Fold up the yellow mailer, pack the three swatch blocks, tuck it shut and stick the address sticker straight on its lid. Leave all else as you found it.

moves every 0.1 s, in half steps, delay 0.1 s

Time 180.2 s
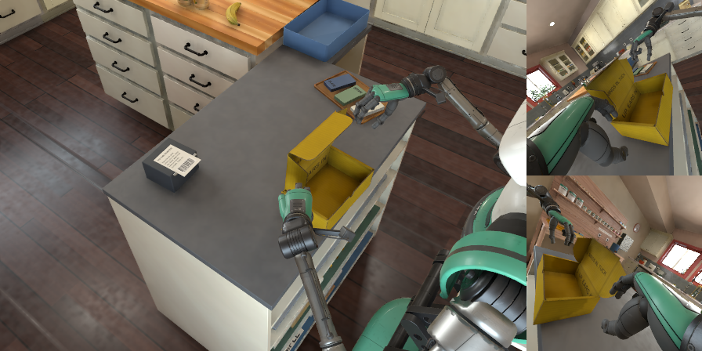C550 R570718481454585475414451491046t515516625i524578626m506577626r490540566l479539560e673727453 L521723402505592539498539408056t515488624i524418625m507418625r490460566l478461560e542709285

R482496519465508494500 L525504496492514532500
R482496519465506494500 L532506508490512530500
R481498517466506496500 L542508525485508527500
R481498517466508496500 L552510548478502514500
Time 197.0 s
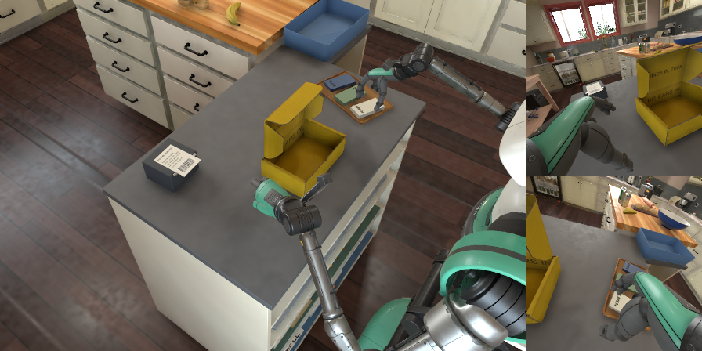C550 R580726515482597484452506587067t515506625i523588626m506588626r491540566l478539560e673710469 L505722413513587548575523438092t515507624i524400625m506400625r490460566l479460560e546724305

R535496536524504472500 L484486462489520529500
R535496536522502470500 L484486462489520529500
R533498533521502471500 L482486463489520529500
R520498520513502485500 L483488465489518529500
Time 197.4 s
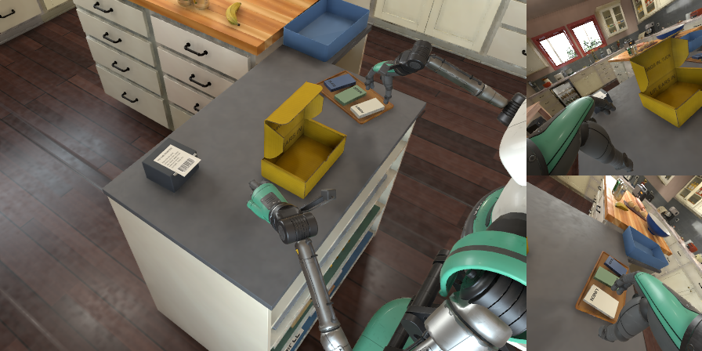C550 R588725524504600501454501589068t515505625i523588626m506588625r491540566l478539560e674705473 L501719405500592540558532425092t515507624i524400625m506400625r490460566l479460560e543718296

L485488464490518530500
R500500500502500499500 L484488462489520529500
L483488462489520529500e495460458
L484488462489520529500
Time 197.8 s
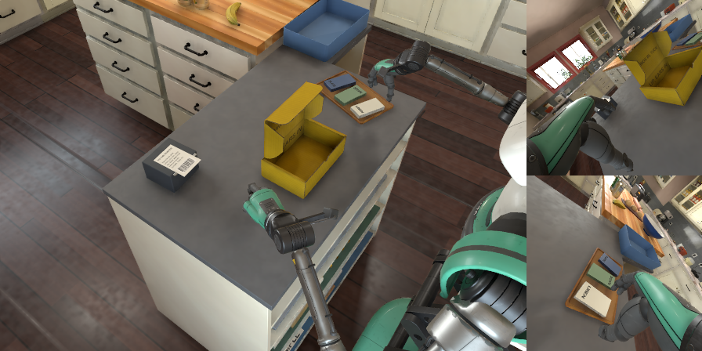C550 R590725526508600505455499589068t515505625i523588626m506588625r491540566l478539560e674703474 L497717397485593533538537415092t515507624i524400625m506400625r490460566l479460560e542711288

L486488465491518527500
L491492479495510516500
L498498494498504504500
hold
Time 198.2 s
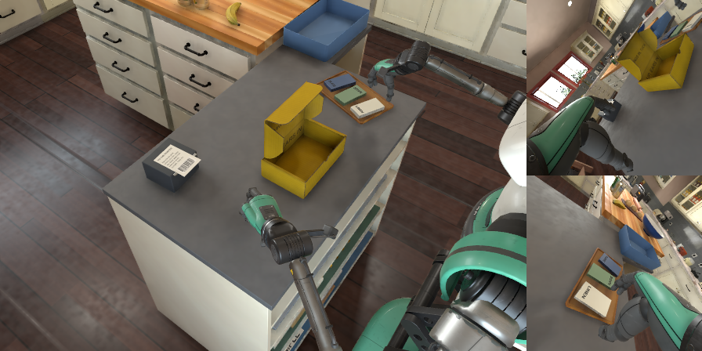C550 R590725526508600505455499589068t515505625i523588626m506588625r491540566l478539560e674704474 L494715391473591531523537410092t515507624i524400625m506400625r490460566l479460560e542704280

hold
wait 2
L502498499
L505496496
L505496496
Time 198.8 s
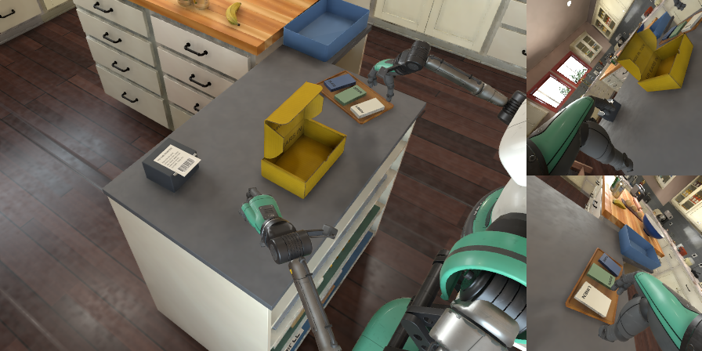C550 R590725526508600505455499589068t515505625i523588626m506588625r491540566l478539560e674704474 L494715391474592531523537410092t515507624i524400625m506400625r490460566l479460560e542704280

L503496498
hold
hold
hold
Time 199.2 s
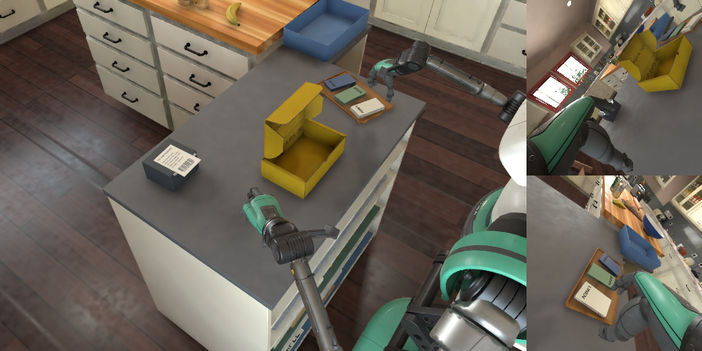C550 R590725526508600505455499589068t515505625i523588626m506588625r491540566l478539560e674704474 L494714390474592531523537410092t515507624i524400625m506400625r490460566l479460560e542703279

B504499500
B512496500
B519494501
L495504506 B521493501
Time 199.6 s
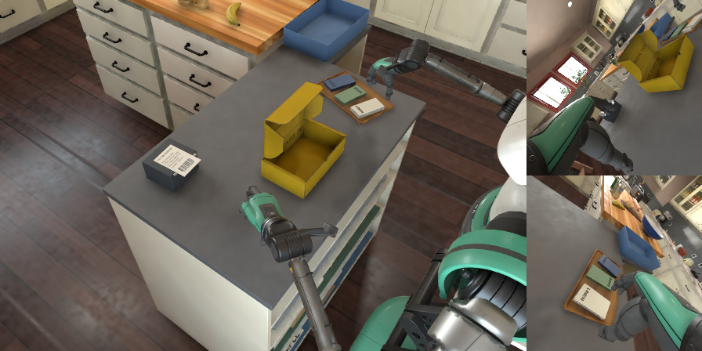C550 R589724527508600506455498589068t515505625i523588626m506588625r491540566l478539560e673704475 L493714392473591531523537410092t515507624i524400625m506400625r490460566l479460560e541703281

B517494501
R502498499
hold
hold
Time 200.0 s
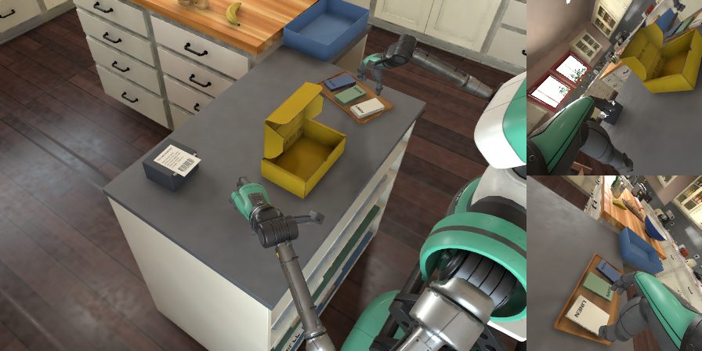C550 R584726534509600505455500589068t515505625i523588626m506588625r491540566l478539560e668704482 L488715399474592530523536410092t515507624i524400625m506400625r490460566l479460560e537703287

hold
hold
hold
hold
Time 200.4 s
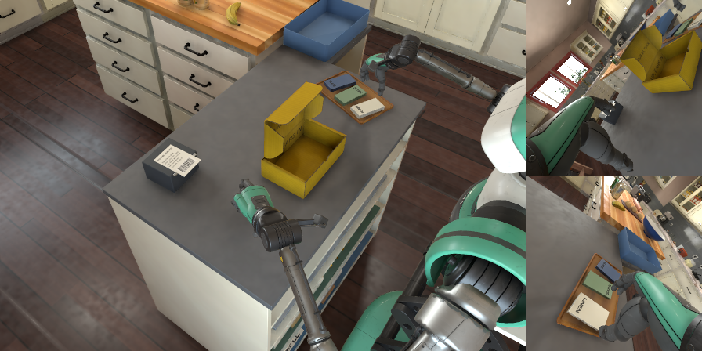C550 R585725533508600505455499589068t515505625i523588626m506588625r491540566l478539560e669704481 L489715397474592531523537410092t515507624i524400625m506400625r490460566l479460560e538703286

hold
hold
hold
E497499
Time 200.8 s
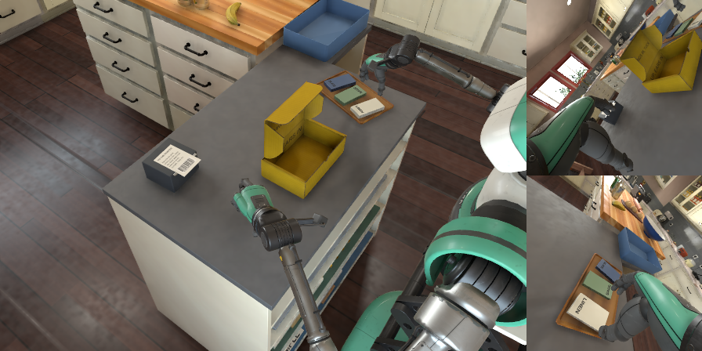C550 R585725533508600506455499589068t515505625i523588626m506588625r491540566l478539560e668704481 L489714397474591531523537410092t515507624i524400625m506400625r490460566l479460560e537703287

E479493
E449483
E419474
E402468
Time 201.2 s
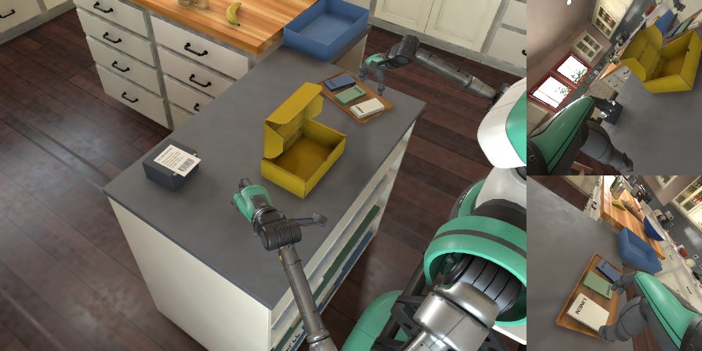C550 R585725533508600505455499589068t515505625i523588626m506588625r491540566l478539560e668704481 L489715397474592530523537410092t515507624i524400625m506400625r490460566l479460560e537703286

E405470
E429477
hold
hold
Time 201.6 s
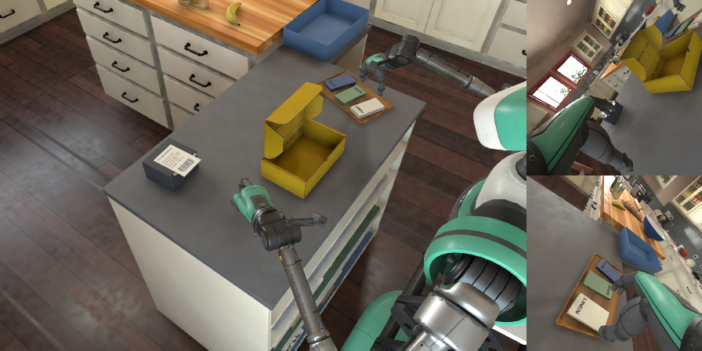C550 R585725533508600505455499589068t515505625i523588626m506588625r491540566l478539560e668704481 L489715397474592531523537410092t515507624i524400625m506400625r490460566l479460560e537703286

hold
hold
hold
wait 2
R502524501
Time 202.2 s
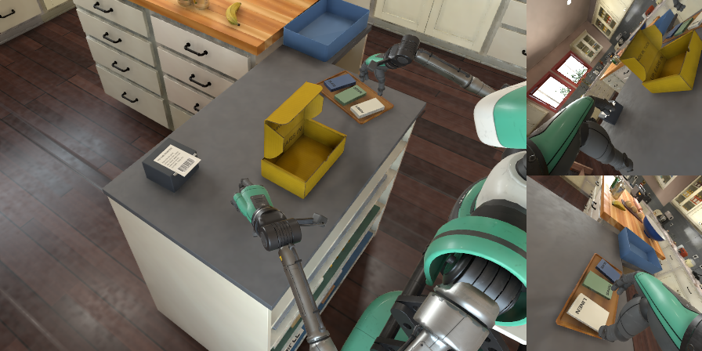C550 R585725533508600505455499589068t515505625i523588626m506588625r491540566l478539560e668704481 L489715397474592531523537410092t515507624i524400625m506400625r490460566l479460560e537703286

R502550501
R502560501
R502556501498500499500
R503534499
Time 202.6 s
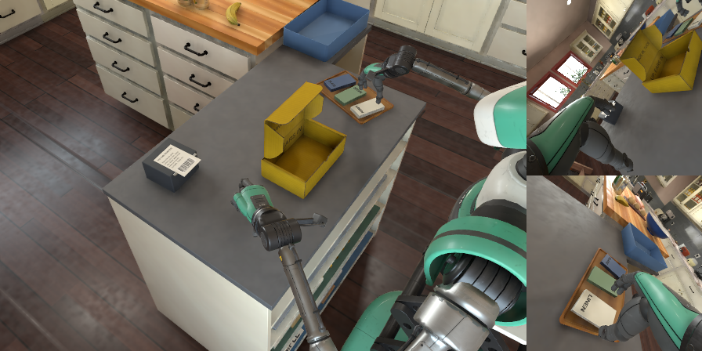C550 R585735533508600505455499589068t515505625i523588626m506588625r491540566l478539560e670706479 L489715397474592531523537410092t515507624i524400625m506400625r490460566l479460560e537703286

hold
hold
R500498500
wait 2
R499500502
hold
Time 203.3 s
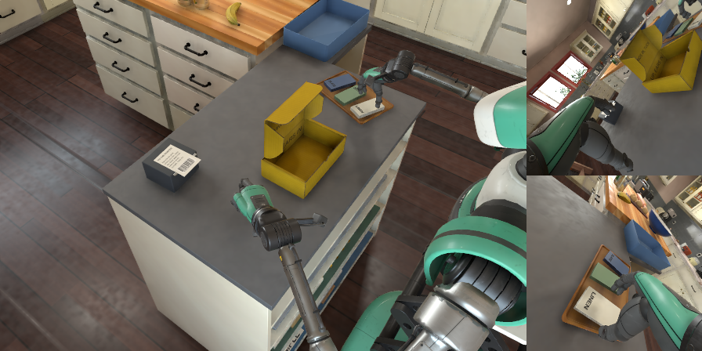C550 R585738533509600505455500589068t515505625i523588626m506588625r491540566l478539560e670707479 L489715397474592531523537410092t515507624i524400625m506400625r490460566l479460560e537703286

hold
hold
R499524497t500502500i500499500m500499500l500500499
R497548497t500500499l501500500
R499548497t500499500i501500500
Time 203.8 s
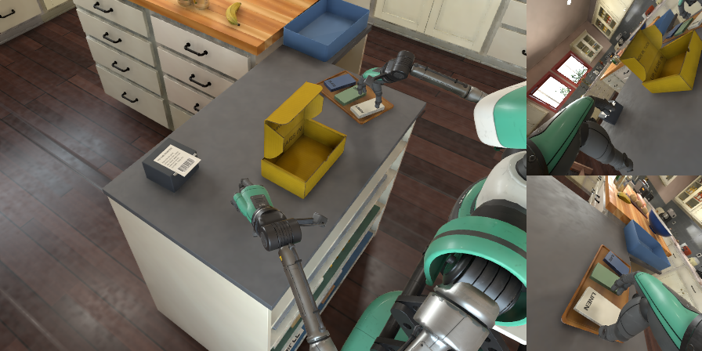C550 R585740533509600505455500589067t515505625i523588626m506588625r491540566l478539560e670708478 L489715397474592531523537410092t515507624i524400625m506400625r490460566l479460560e537703286

R500534500t500505500i500497500m500496500r499500499l500500499
R500518500t500502500i500500499m500499500r499500500l500501500
Rt500507500i500498500m500497500r500500499l500500499
Rt500500499i500501500m500501500r500500501l500500501
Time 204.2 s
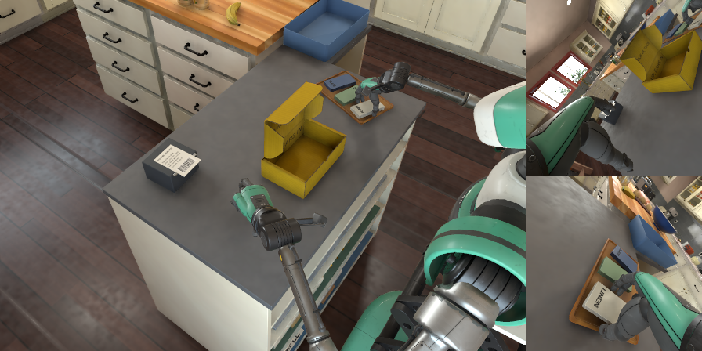C550 R585748533509600505455500589063t515508625i524586625m506585626r490540566l479539559e670710477 L489715397474592531523537410092t515507624i524400625m506400625r490460566l479460560e537703286

Rt500504500i500494500m500494500
Rt500499500i500489500m500489500
Ri500488500m500489500
Rt500504500i500501500m500501499r500500499l500500499
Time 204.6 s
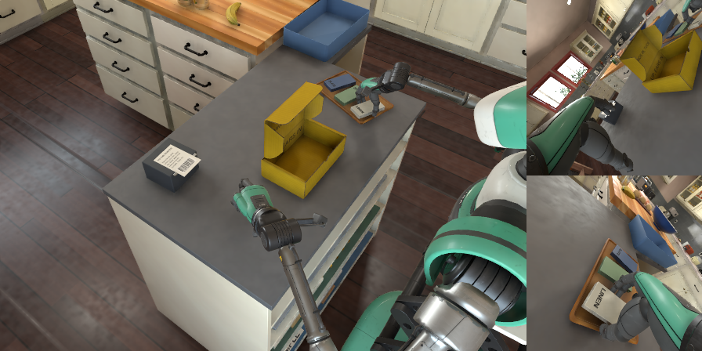C550 R585748533509600504455500589055t515508624i524578625m506577626r490540566l478539560e670710477 L489715397474592531523537410092t515507624i524400625m506400625r490460566l479460560e537703286

Rt501510500i500503500m500502499r500500498l501500498
Rt501515499i499501500m500500499r500500497l501500497
Rt501516499i499497500m500496499r500500497
Rr500500497l501500497
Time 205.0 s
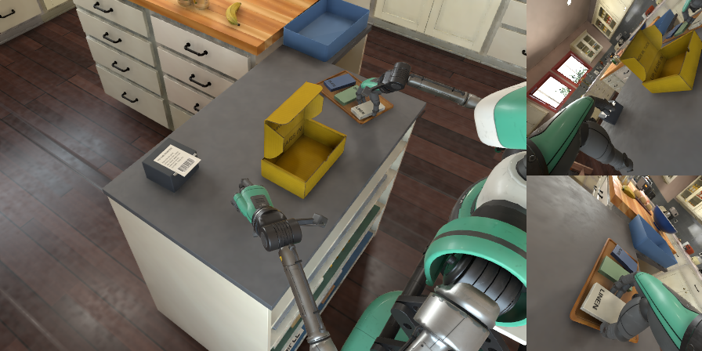C550 R585748533509600504455500589052t515511624i523578625m506578625r490540564l479539558e670710477 L489714397474591531523537410092t515507624i524400625m506400625r490460566l479460560e537703286

Rr500500497
Rr500500497l501501498
Rr500500497l500500498
Rl500500498
Rr500501497l500500498
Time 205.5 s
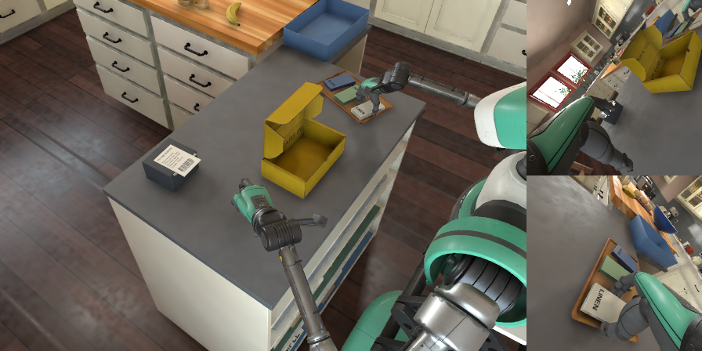C550 R585748533509600504454500589051t514512624i523577625m506578625r490540559l479539554e670710477 L489714397474592531523537410092t515507624i524400625m506400625r490460566l479460560e537703286

Rl500501498
hold
Rr500501499l500501499
R500496504l500501499
R500486504r500501499
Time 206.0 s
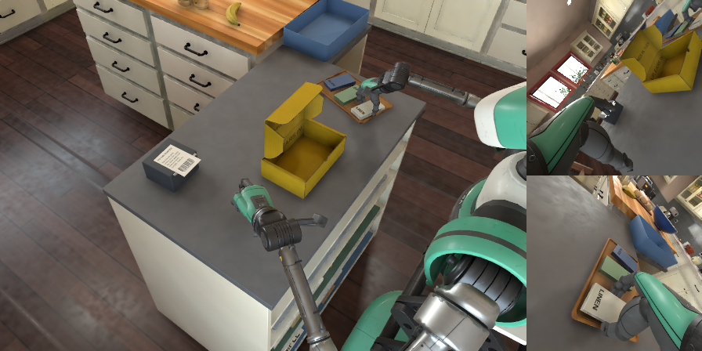C550 R585748533509600504454500589050t514512624i523577625m506578625r490541557l478541552e670710477 L489715397474592531523537410092t515507624i524400625m506400625r490460566l479460560e537703286

R498470504t501517498i500493499m500492499r499501499
R500452500t501515498i500492499m500490499r499502499l500501500
R501454498i500491499
Rm499490498
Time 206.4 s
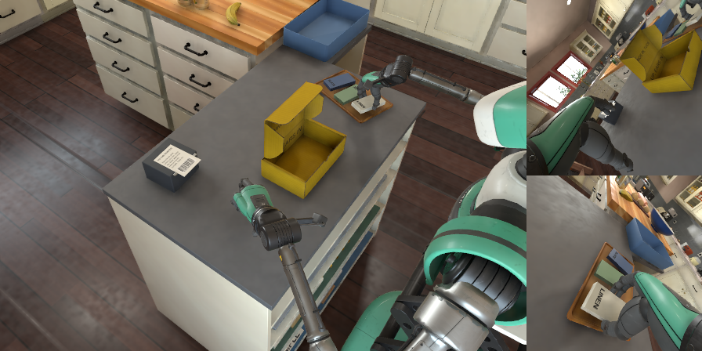C550 R585741533509600505455500589048t515515624i523577625m507578626r490543556l478542551e670708478 L489715397474592530523537410092t515507624i524400625m506400625r490460566l479460560e537703287

R500494500i499493499
hold
hold
R485492474500484500500
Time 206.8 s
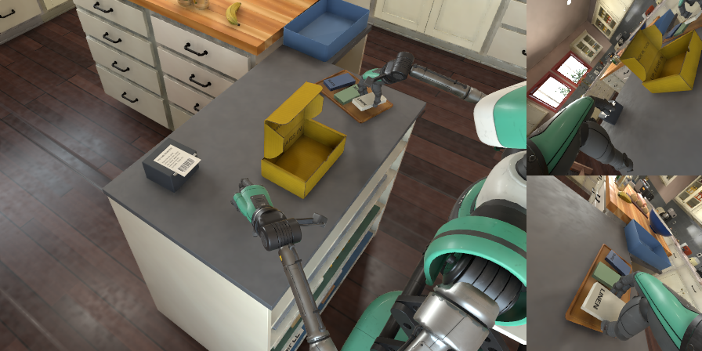C550 R585739533509600505455500589048t515514624i523577625m506578626r490543556l478542551e670708478 L489715397474592530523537410092t515507624i524400625m506400625r490460566l479460560e537703286

R471484449500470500500
R468480440500464500500
R468480440499464502500
R468480442499464502500
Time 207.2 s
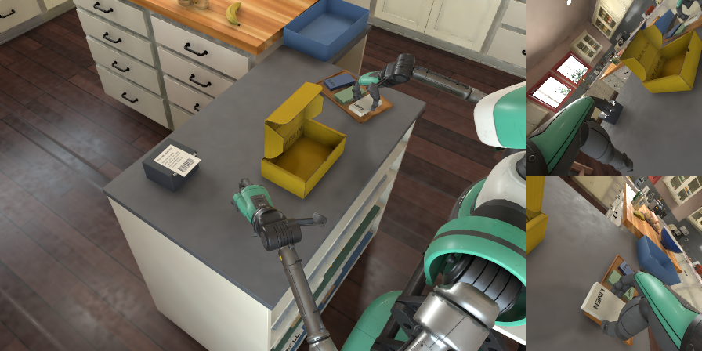C550 R579736523508599507436500577048t515514624i523577625m506578626r490543556l478542551e671707478 L489715397474592531523537410092t515507624i524400625m506400625r490460566l479460560e537703286

R468480442500464500500
R468480442500464500500
R468480442500464500500
R468480442497464501500
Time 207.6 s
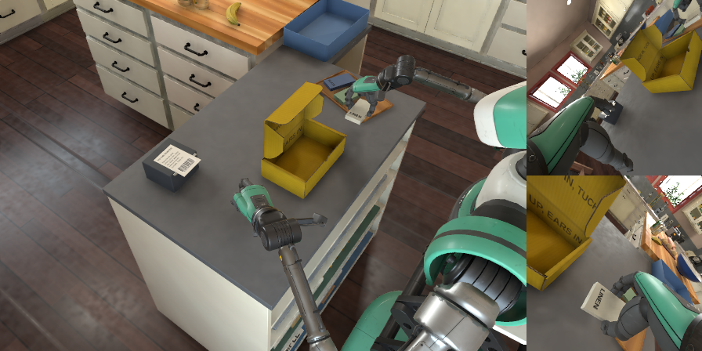C550 R572732510506599509418500557048t515514624i523577625m506578626r490543556l478542551e670707479 L489715397474592530523537410092t515507624i524400625m506400625r490460566l479460560e537703286

R468480442497466501500
R468480442500466500500
R468478442500464500500t499515498i500493499
R468480442500464500500
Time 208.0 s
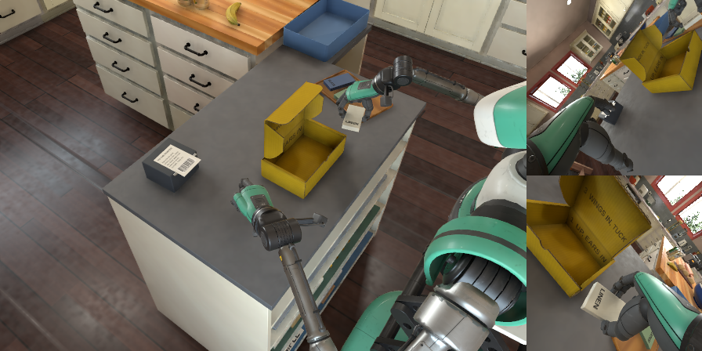C550 R564728497503599509406500533048t515514624i523577625m506578626r490543556l478542551e666708479 L489715397474592530523537410092t515507624i524400625m506400625r490460566l479460560e537703286

R464480440500466500500
R453482436497472501500
R439486432497482501500
R427494436500504500500
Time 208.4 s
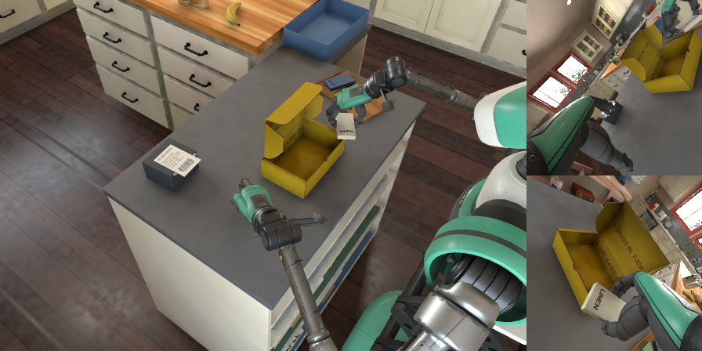C550 R555724484501600509401500511048t514514624i523577625m506578626r490543556l478542551e657709480 L489715397474592530523537410092t515507624i524400625m506400625r490460566l479460560e537703286

R419502445500522500500
R416514453499532502500
R419528461499532502500
R435556478502526501500
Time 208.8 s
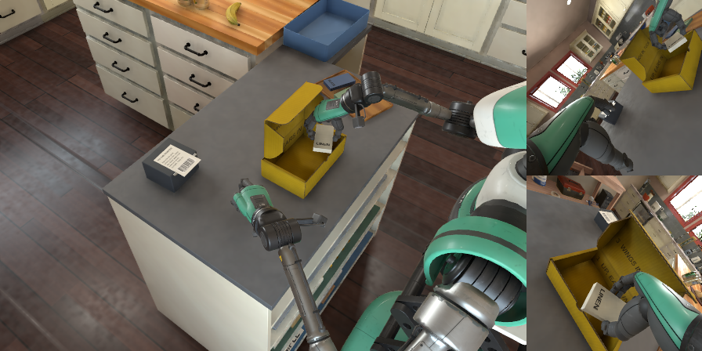C550 R537726472503600509404500527048t514514624i523577625m506578626r490543556l478542551e637713476 L489715397474592530523537410092t515507624i524400625m506400625r490460566l479460560e537703287

R454580496502518501500
R472588504499510502500
R485582505
R496558505
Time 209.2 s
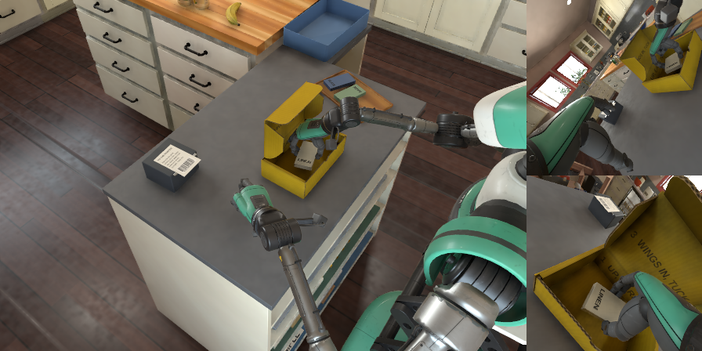C550 R528742471504600508407501537048t514514624i523577625m506578626r490543556l478542551e629717469 L489715397474592530523537410092t515507624i524400625m506400625r490460566l479460560e537703286

R502530501502502501500
R502512501
Rt501512499i500495499m500493498
Rt500504500i500498500m500498500
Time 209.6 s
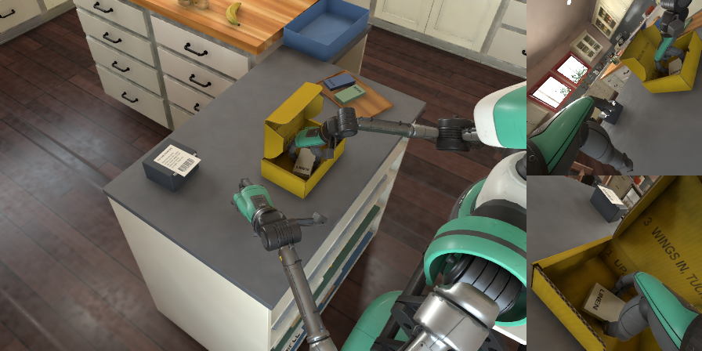C550 R527749471504600509408500538048t514514624i523577625m506578625r490543556l478542551e631720467 L489715397474592531523537410092t515507624i524400625m506400625r490460566l479460560e537703286

Rt500499500i500501500m500501500
Rt500499500i500502500m500501500
Rt500499500i500502500m500502500
Rt500498500i500502500m500502500
Rt500495500i500506500m500506500r500499501l500499501
Rt501494500i500508500m500507500r500499502l500500503
Rt501496500r500498506l500499504
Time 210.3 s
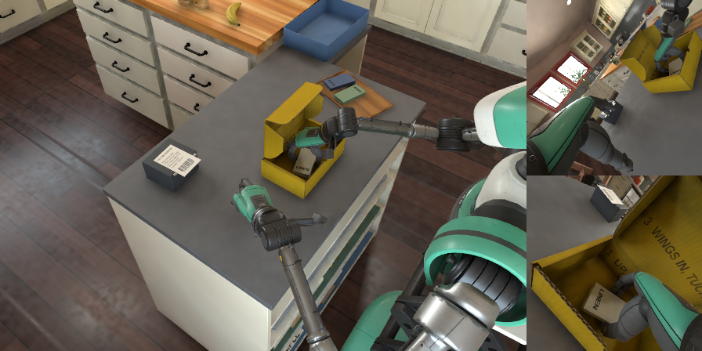C550 R527749471504600509408500538056t514510625i523581626m506582626r490543556l478542551e631720467 L489715397474592531523537410092t515507624i524400625m506400625r490460566l479460560e537703286

Rr500499504l501498506
Rr500499507l501499503
hold
Rr500499503l500500502
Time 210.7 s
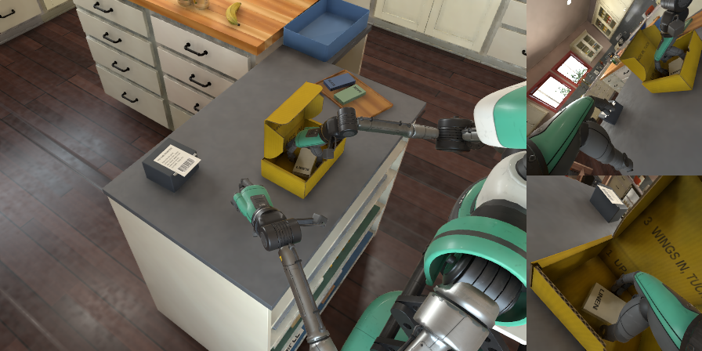C550 R527749471504600509408500538066t515506625i523587625m506587625r490541562l478540557e631720467 L489715397474592531523537410092t515507624i524400625m506400625r490460566l479460560e537703286

Rr500500501
Rr500500501
Rl501499501
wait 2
R505456498500498500500t500498500i500502500m500502500
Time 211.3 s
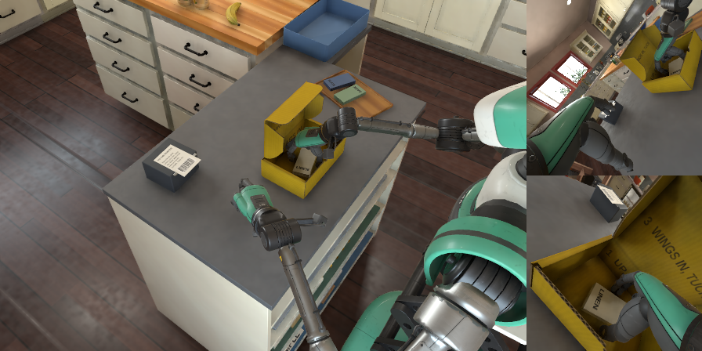C550 R527749471504600509408500538066t515506625i523587625m506587625r490540566l479539559e631720467 L489715397474592531523537410092t515507624i524400625m506400625r490460566l479460560e537703286

R514412497500496500500e493474523
R527398498500492500500m500502500e501468530
R540408501498488499500
R560434516498478499500
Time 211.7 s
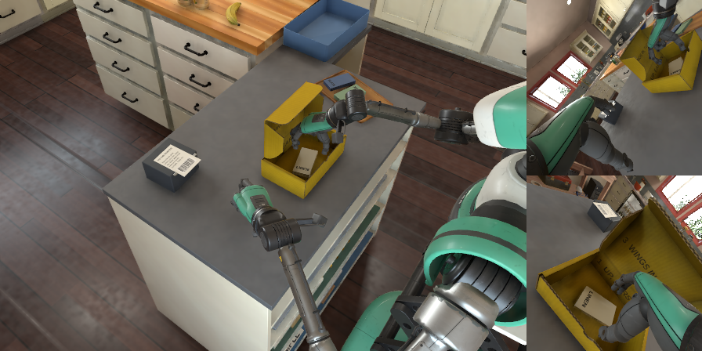C550 R531731471503600509406499534070t515504625i523589625m506589625r490540566l479539559e630716471 L489715397474592531523537410092t515507624i524400625m506400625r490460566l479460560e537703287

R577460533500470500500
R585478545501466498500
R585488552499466497500t500502500i500498500m500498500
R575494565498472499500t500503500i500499500
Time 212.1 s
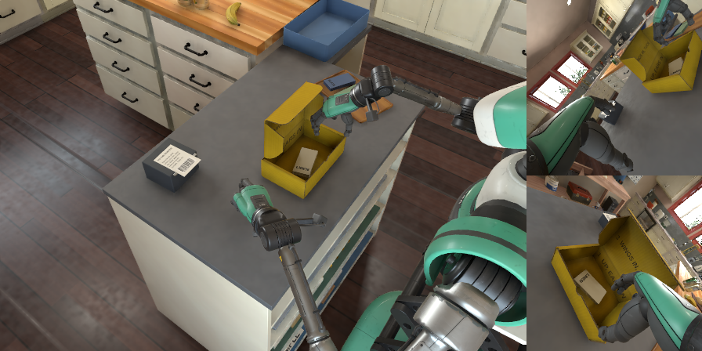C550 R548723478501599510401500512070t515504625i523589625m506589625r490540566l479539559e645711478 L489715397474592531523537410092t515507624i524400625m506400625r490460566l479460560e537703286

R565494578500480500500t500508500i500496500m500496499r500500498l500500498
R555496589500488500500t500501500i500499500m500499500r500500499l501500500
R543498595r500500501l500500501
R538502598498504499500i500501500m500501500r500500501
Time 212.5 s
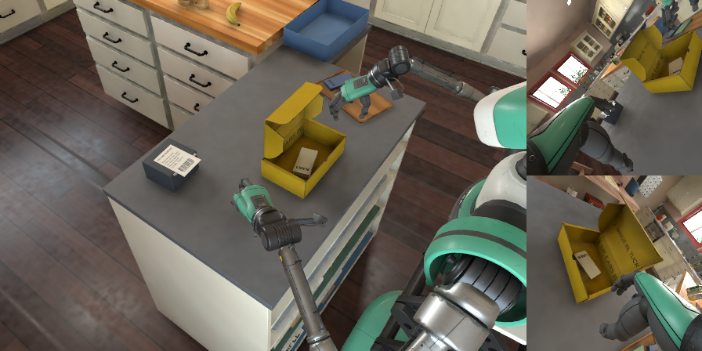C550 R561722495499600510400500499063t515509625i523586625m506586625r490540565l479539559e661706481 L489715397474592531523537410092t515507624i524400625m506400625r490460566l479460560e537703286

R534506596501512498500
R528510591501522498500
R521516582500530500500
R515518569502534501500
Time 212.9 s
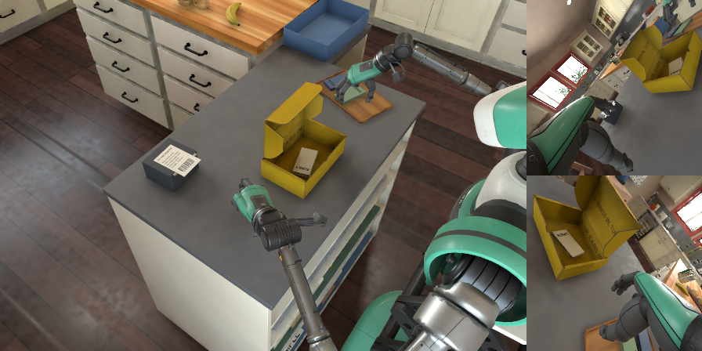C550 R568724516501600509401500511065t515507625i523587625m506587625r490540566l478539560e665702483 L489715397474592531523537410092t515507624i524400625m506400625r490460566l479460560e537703286

R511518558503536499500
R508520551501536498500
R505520547500536500500
R503520545502536501500
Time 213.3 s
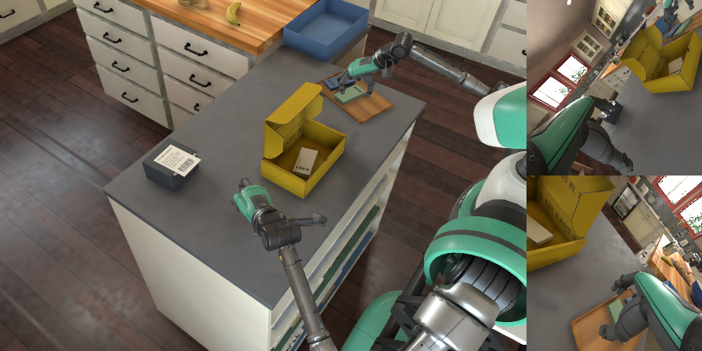C550 R571728529504600508407501537065t515507625i523587625m506587625r490540566l478539560e665703483 L489715397474592531523537410092t515507624i524400625m506400625r490460566l479460560e537703286

R504520543502536501500
R504520543502536501500
R504520543500536500500
R504518543501534498500
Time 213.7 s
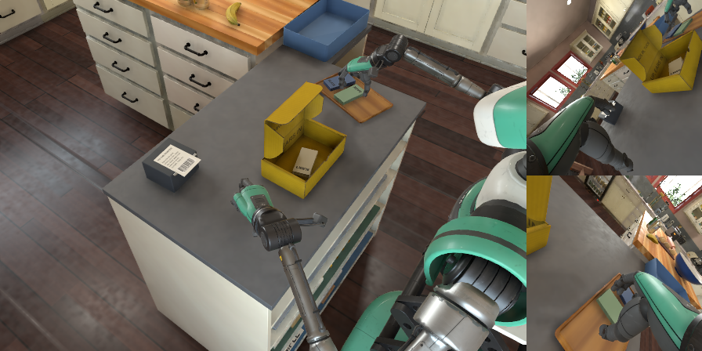C550 R572733538505600507421500561065t515507625i523587625m506587625r490540566l478539560e662704482 L489715397474592531523537410092t515507624i524400625m506400625r490460566l479460560e537703287

R504518543503534499500
R503520545502536501500
R503520540500534500500
R503510525500520500500
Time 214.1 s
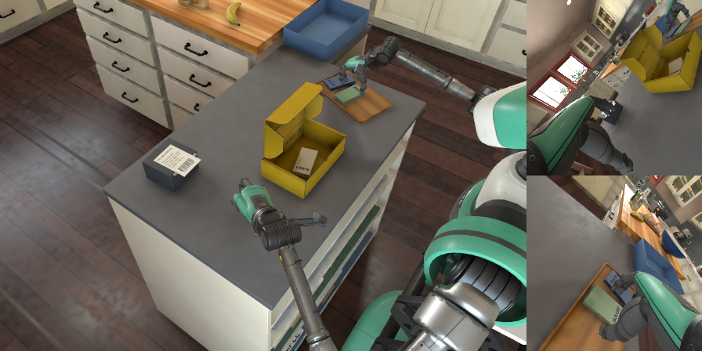C550 R573737548507600505440500580065t515507625i523587625m506587625r490540566l478539560e656706482 L489715397474592530523537410092t515507624i524400625m506400625r490460566l479460560e537703287

hold
hold
hold
R497524503
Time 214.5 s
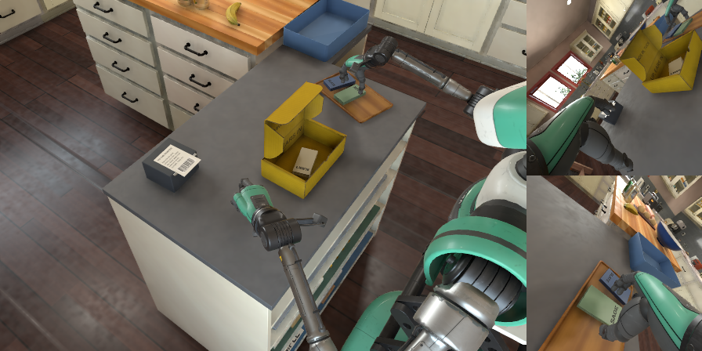C550 R573738550508600505444500583065t515507625i523587625m506587625r490540566l478539560e653706482 L489715397474592531523537410092t515507624i524400625m506400625r490460566l479460560e537703286

R493548506t500505500i500498500m500497500r500500499l501500499
R495550502t500499500i501500500m500500501r500500499l501500500
R498536499t500499500r500501500
R503518499t500498500m500501500r500500501
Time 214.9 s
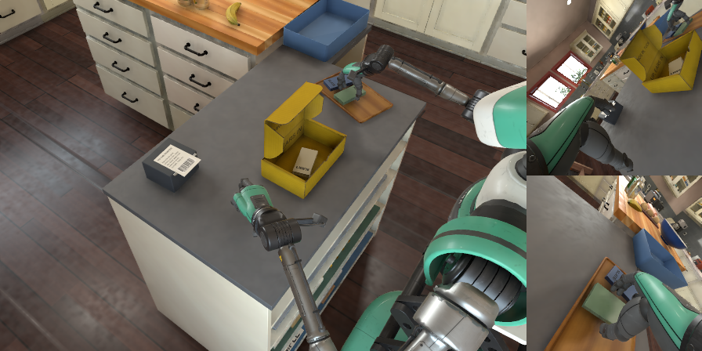C550 R572747551508600505444500583063t515508625i524586625m506586626r490540566l479539559e652708481 L489715397474592530523537410092t515507624i524400625m506400625r490460566l479460560e537703286

hold
R500498500i499500500
Rt500502500i499497500m500497500
Rt500507500i500492500m500492500r500500499
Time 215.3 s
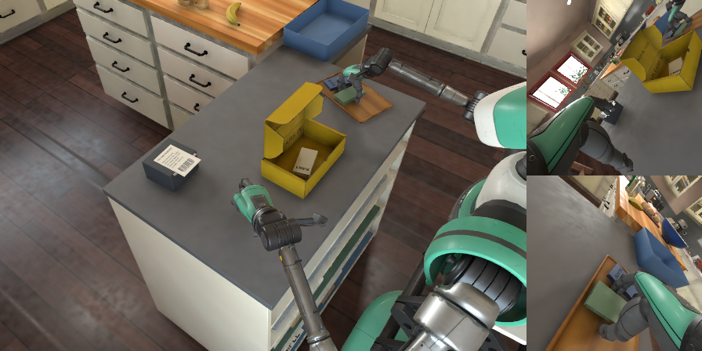C550 R572748551508600505444500583064t515507625i524587625m506586625r490540567l479539560e652709480 L489715397474592531523537410092t515507624i524400625m506400625r490460566l479460560e537703286

R499500502t500511500i500488500m500488500
Rt500511500i500489500m500489500
Rt500499500i500499500m500499500
Rt500504499i500499499m500499499l500500499
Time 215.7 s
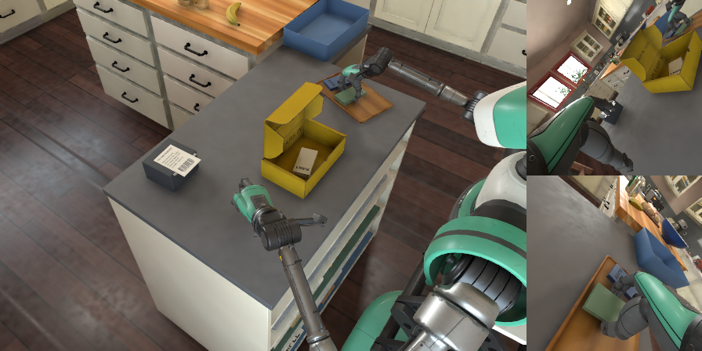C550 R572748551508600505444500583049t515513625i524577626m506577626r490540566l479539560e652709480 L489715397474592531523537410092t515507624i524400625m506400625r490460566l479460560e537703286

Rt501511498i499497499m500497498r500500497l500500498
Rt501516498i499494499m500494498l500500497
Rt501514498r500500497
Rt501515498i500491499m500491498r500500497l501501497
R500498500r500500497
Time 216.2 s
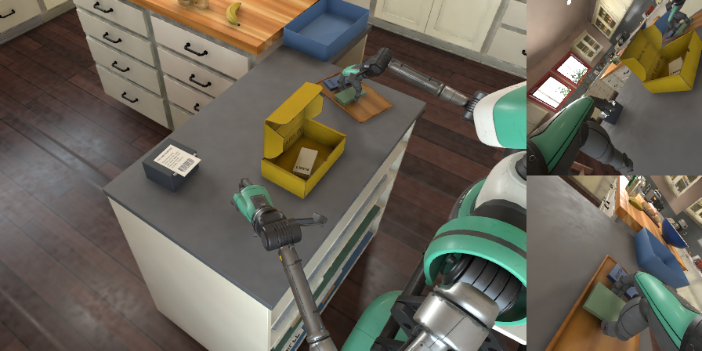C550 R572748551508600505444500583048t515514624i524578625m506578625r490540563l479539557e652709480 L489715397474592530523537410092t515507624i524400625m506400625r490460566l479460560e537703286

Rr500500497l501501498
R499498502i499492499r500500497l500500498
hold
R497498501r500501498l500500498
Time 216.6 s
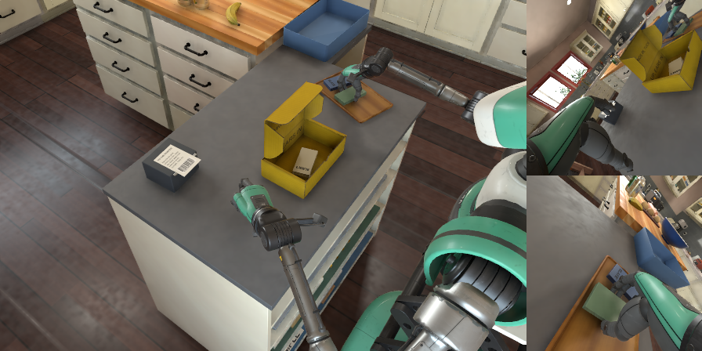C550 R572748551508600505444500583048t515514624i524577625m507577625r490540560l479540554e652709480 L489715397474592531523537410092t515507624i524400625m506400625r490460566l479460560e537703286

R498490499
R500478500
R502460501r499501499l500501499
R500452500
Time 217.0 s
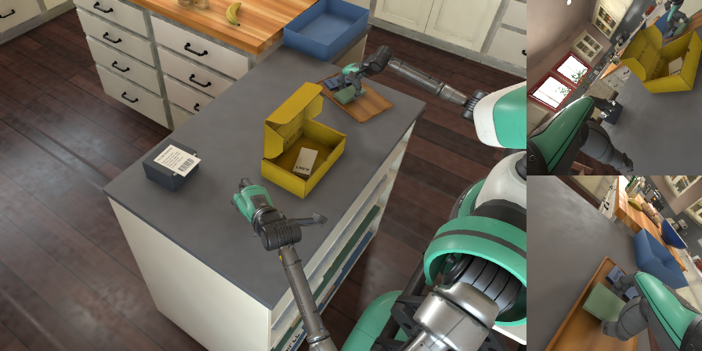C550 R572746551508600505444500583048t515514624i524577625m507577625r490541558l479540552e651708481 L489715397474592530523537410092t515507624i524400625m506400625r490460566l479460560e537703286

R500466500
Rr500501499l500501499
R500498500
R500498500
